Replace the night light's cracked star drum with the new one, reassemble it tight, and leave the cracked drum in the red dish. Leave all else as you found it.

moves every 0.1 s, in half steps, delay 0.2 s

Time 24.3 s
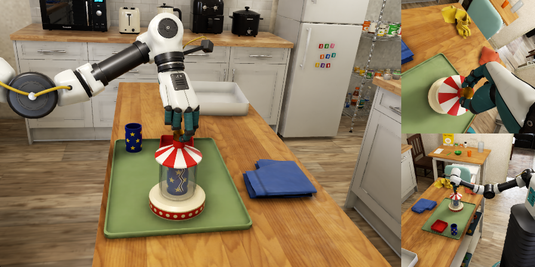C524 R493581434492599515546517413021t515528624i524561625m507568625r490540566l478539559e413561428

R494498496500482500500t500496500i500507500m500501500r500500501l500500502
R493500494500490500500t499498500i500505500r500500502
R493500494t499504500i499496500m500499500r500500501l500500501
Rt500510498i499492499m500496499r500501498l500501498
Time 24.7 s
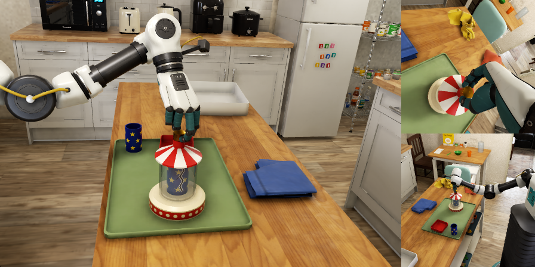C524 R493581434491599514554517417022t516528624i524563625m507568625r490540564l479539558e412562427

R496496500t500512498i499492499m500495499r500500497l501500497
Rt500508498i500495499m500498500r500500497
Rt500508498r500500497l501500498
Rt500509498i499494499r500500497l500500498
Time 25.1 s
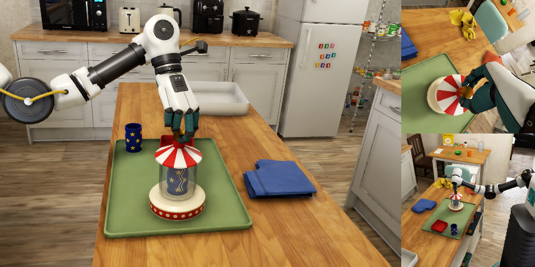C524 R492582433491599514555517418022t516528624i524563626m506566624r490540564l479539558e412563426

Rt500511497i499493498m500497499r500500497l500500498
R497498499500472500500r500500497l500500498
R497498499500428500500t500513497i499492498m500496499l500501498
R497496499500400500500t501514496i498492497r500501497l500501498
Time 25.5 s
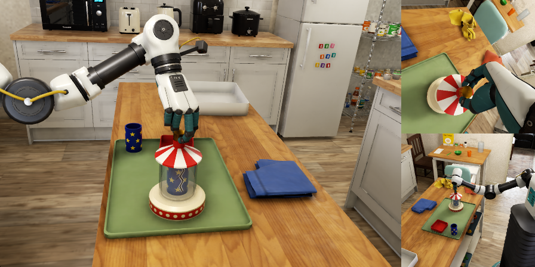C524 R492582433491599514555517418022t516528624i524563626m506566625r490540561l479539555e412563426

R498496501500390500500t501515496m500496499l500501498
R498496501500388500500t500515496
R496496502500388500500r499501499l500501499
R496496502500386500500t498515496
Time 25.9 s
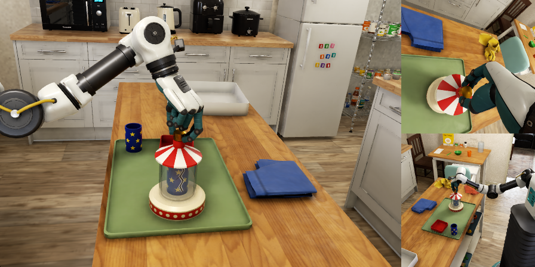C524 R492582433484599506592517466021t517528624i524563625m507565625r491541558l479540552e410567414

R496496502500386500500
R496496502502388499500r500502499l500501499
R496496502502388499500
R496496500500388500500
